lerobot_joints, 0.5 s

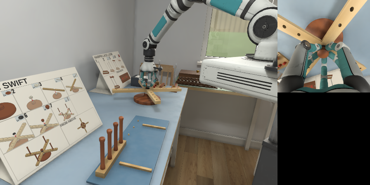R joints 0 57 77 0 46 -44, 699 2 111, 0 0 -100, 71 70 0, 27, tips 0 -23 145, 20 -6 146, 12 16 145, -11 18 146, -23 -5 146. Torso joints 774. Camera -209 736 428, 77 -56 -31, -58 -81 4
{"j1.pos": -0.1, "j2.pos": 57.5, "j3.pos": 76.6, "j4.pos": -0.1, "j5.pos": 45.8, "j6.pos": -44.2, "grip.pos": 17, "thumb_x.pos": 0.0, "thumb_y.pos": -23.0, "thumb_z.pos": 145.2, "index_x.pos": 19.9, "index_y.pos": -6.2, "index_z.pos": 145.7, "middle_x.pos": 11.6, "middle_y.pos": 16.1, "middle_z.pos": 145.0, "ring_x.pos": -11.1, "ring_y.pos": 18.0, "ring_z.pos": 146.2, "little_x.pos": -23.0, "little_y.pos": -5.2, "little_z.pos": 146.0, "t1.pos": 774.2}

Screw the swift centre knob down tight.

{"j1.pos": 0.1, "j2.pos": 57.1, "j3.pos": 77.1, "j4.pos": -0.2, "j5.pos": 45.7, "j6.pos": 16.5, "grip.pos": 7, "thumb_x.pos": 0.0, "thumb_y.pos": -10.2, "thumb_z.pos": 138.9, "index_x.pos": -1.1, "index_y.pos": 0.5, "index_z.pos": 133.6, "middle_x.pos": 0.4, "middle_y.pos": 0.5, "middle_z.pos": 133.9, "ring_x.pos": 1.0, "ring_y.pos": -2.0, "ring_z.pos": 132.8, "little_x.pos": -0.9, "little_y.pos": -0.4, "little_z.pos": 133.7, "t1.pos": 774.4}
